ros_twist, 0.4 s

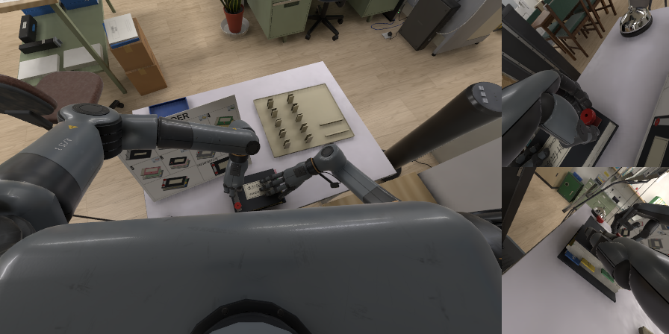R 324 -156 726, -2 24 -97, -25 94 24, 28, tips 58 103 74, 33 143 96, 6 153 101, -22 145 97. L 330 50 785, 0 1 -100, 97 -25 0, 30, tips 17 -23 124, 26 -70 125, 6 -70 125, -13 -40 67. Base. Head -4 68. Camera 105 -3 1499, 38 -3 -93, -7 -100 0

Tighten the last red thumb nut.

right_twist: {linear: {x: 0.000, y: 0.000, z: 0.000}, angular: {x: 0.00, y: 0.00, z: 0.00}}
right_gripper: {position: 0.013}
right_thumb: {thumb_x: 0.000, thumb_y: 0.000, thumb_z: 0.000}
right_index: {index_x: 0.000, index_y: 0.000, index_z: 0.000}
right_middle: {middle_x: 0.000, middle_y: -0.002, middle_z: 0.001}
right_ring: {ring_x: 0.000, ring_y: 0.000, ring_z: 0.000}
left_twist: {linear: {x: -0.001, y: 0.006, z: 0.000}, angular: {x: 0.01, y: -0.01, z: 2.22}}
left_gripper: {position: 0.030}
left_thumb: {thumb_x: 0.000, thumb_y: 0.000, thumb_z: 0.000}
left_index: {index_x: 0.000, index_y: 0.000, index_z: 0.000}
left_middle: {middle_x: 0.000, middle_y: 0.000, middle_z: 0.000}
left_ring: {ring_x: 0.000, ring_y: 0.000, ring_z: 0.000}
cmd_vel: {linear: {x: 0.000, y: 0.000}, angular: {z: 0.000}}
head: {pan: 0.00, tilt: 0.00}
